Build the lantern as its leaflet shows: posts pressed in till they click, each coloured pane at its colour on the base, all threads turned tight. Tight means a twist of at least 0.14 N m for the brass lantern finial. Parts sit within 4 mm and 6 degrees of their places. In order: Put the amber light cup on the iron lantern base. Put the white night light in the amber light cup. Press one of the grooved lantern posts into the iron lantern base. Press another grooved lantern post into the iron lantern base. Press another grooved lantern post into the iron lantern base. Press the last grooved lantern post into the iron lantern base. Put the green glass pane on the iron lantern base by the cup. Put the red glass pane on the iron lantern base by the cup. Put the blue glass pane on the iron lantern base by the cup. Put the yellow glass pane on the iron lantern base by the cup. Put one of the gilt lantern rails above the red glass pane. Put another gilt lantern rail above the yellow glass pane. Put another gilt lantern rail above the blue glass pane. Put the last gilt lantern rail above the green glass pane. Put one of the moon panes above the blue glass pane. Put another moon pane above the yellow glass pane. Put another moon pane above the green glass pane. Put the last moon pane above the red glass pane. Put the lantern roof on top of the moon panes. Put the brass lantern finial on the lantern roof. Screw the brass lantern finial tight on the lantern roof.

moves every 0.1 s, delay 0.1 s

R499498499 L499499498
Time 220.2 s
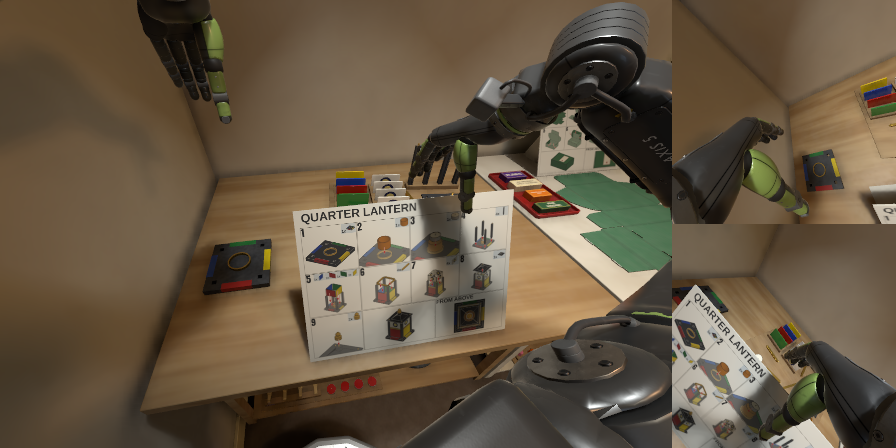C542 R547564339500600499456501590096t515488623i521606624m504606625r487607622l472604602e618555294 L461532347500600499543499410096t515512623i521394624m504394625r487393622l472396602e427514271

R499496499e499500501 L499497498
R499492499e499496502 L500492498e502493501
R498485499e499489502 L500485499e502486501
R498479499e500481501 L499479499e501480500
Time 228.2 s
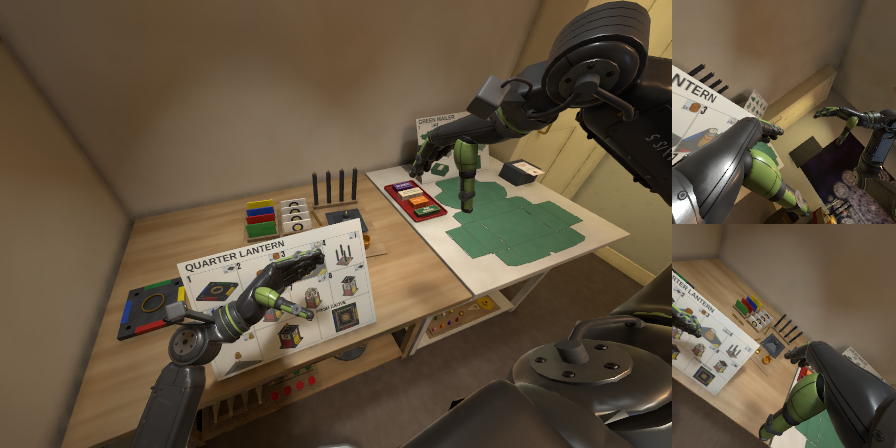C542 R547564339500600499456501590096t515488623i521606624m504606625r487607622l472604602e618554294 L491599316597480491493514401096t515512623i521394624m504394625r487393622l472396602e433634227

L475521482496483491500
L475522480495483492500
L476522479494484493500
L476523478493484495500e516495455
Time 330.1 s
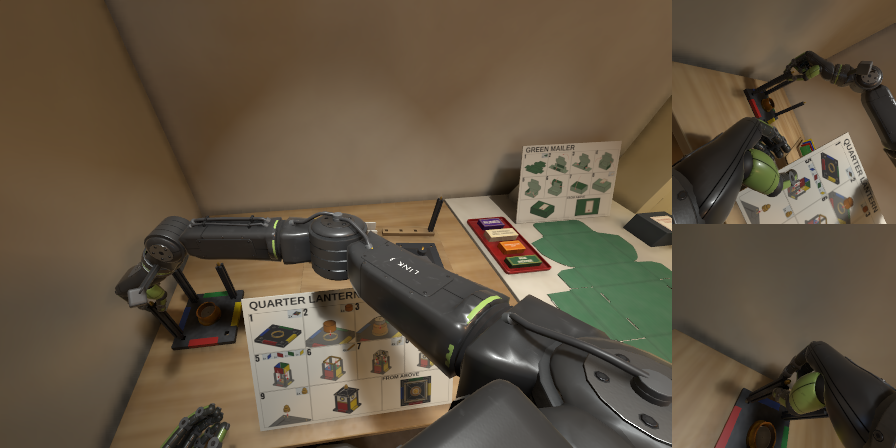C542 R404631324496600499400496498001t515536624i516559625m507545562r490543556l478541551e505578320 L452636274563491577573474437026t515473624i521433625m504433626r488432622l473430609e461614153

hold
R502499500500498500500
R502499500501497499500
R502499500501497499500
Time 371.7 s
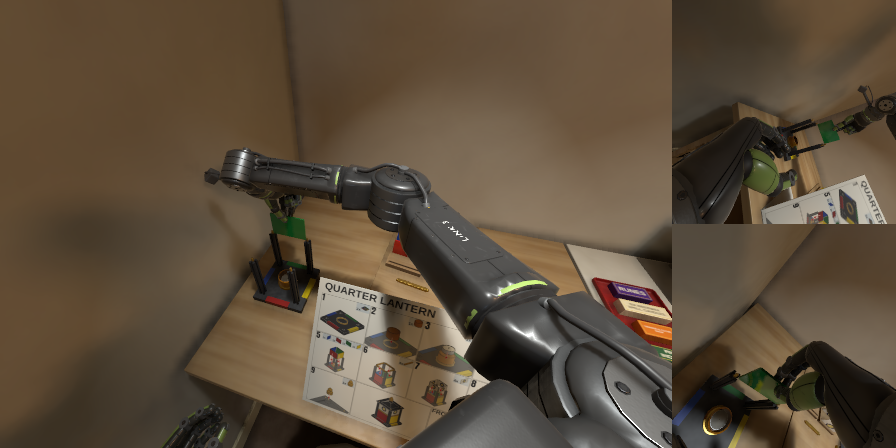C542 R470614381514599496531499595000t515540624i524554626m506554625r490543556l478542551e529565333 L452636274563491577573474437026t515473624i521433625m504433626r488432622l473430609e461614153

R499501499
R500503499
R500504499
R500504499
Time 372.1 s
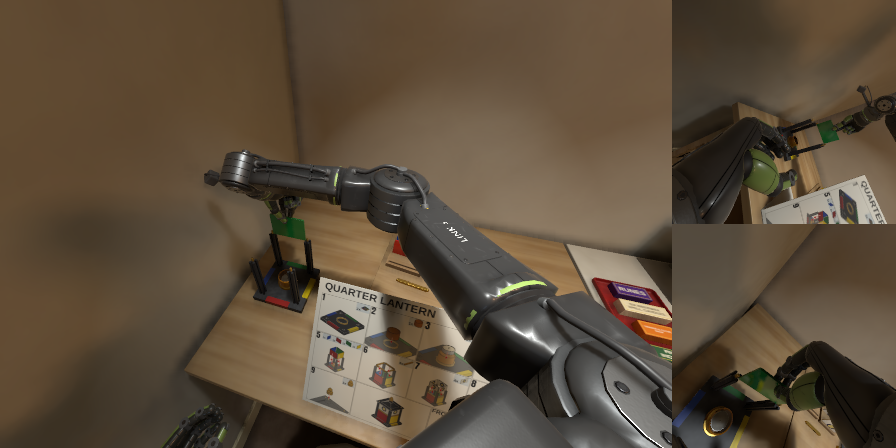C542 R470615381515599497531498595000t515540624i524554626m506554625r490543556l478542551e529566333 L452636274563491577573474437026t515473624i521433625m504433626r488432622l473430609e461614153

R501504500
R501502500
hold
hold
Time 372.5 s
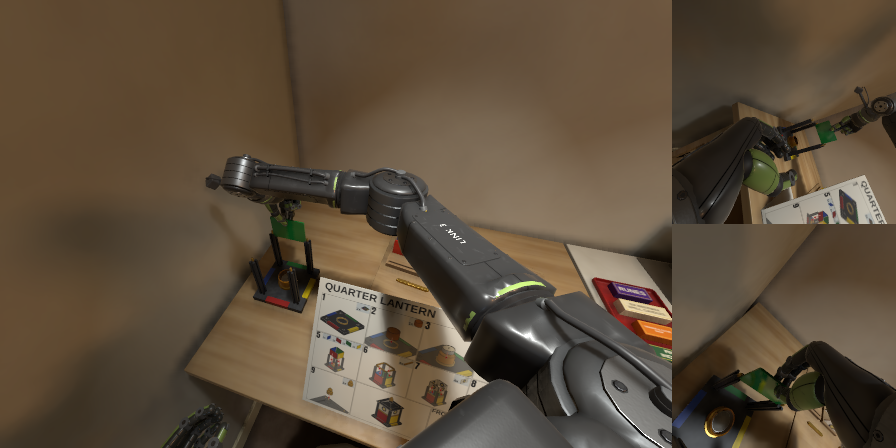C542 R470617381515599497531498595000t515540624i524554626m506554625r490543556l478542551e528567333 L452636274563491577573474437026t515473624i521433625m504433626r488432622l473430609e461614153

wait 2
R501506499
R501516499
R501525499
R500530499
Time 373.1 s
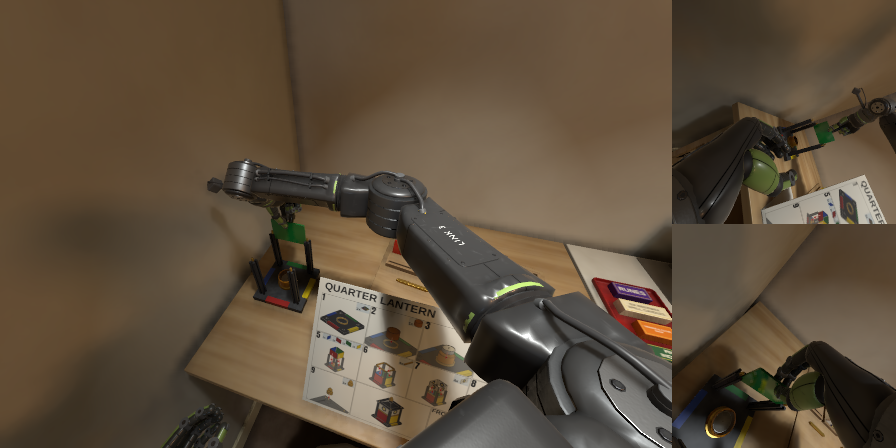C542 R470621381515599497531498595000t515540624i524554626m506554625r490543556l478542551e528569333 L452636274563491577573474437026t515473624i521433625m504433626r488432622l473430609e461614153

R500534499e496515496
R501535499e495516496
R501534499501500500500e495516495
R501533499
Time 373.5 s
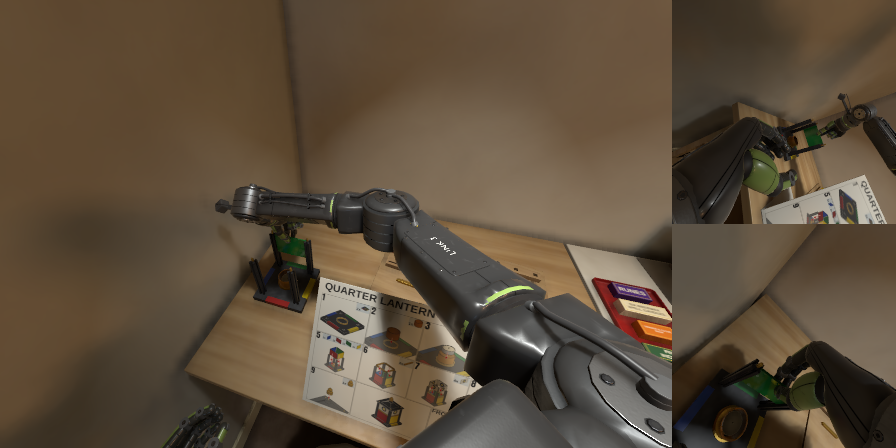C542 R470636381515599497531498595000t515540624i524554626m506554625r490543556l478542551e527576331 L452636274563491577573474437026t515473624i521433625m504433626r488432622l473430609e461614153

R501528499
R501522499
R500516499
R500511499
